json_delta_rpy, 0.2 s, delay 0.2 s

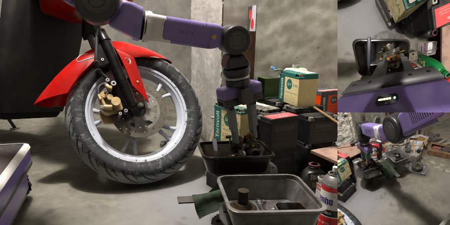R 998 -21 258, 17 2 -98, 98 13 17, 43. Camera 653 -882 543, 15 96 -23, 99 -16 -1

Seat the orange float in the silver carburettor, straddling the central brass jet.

{"arm": {"position": {"x": -3.1, "y": -0.3, "z": 0.0}, "grip": 0.32}}
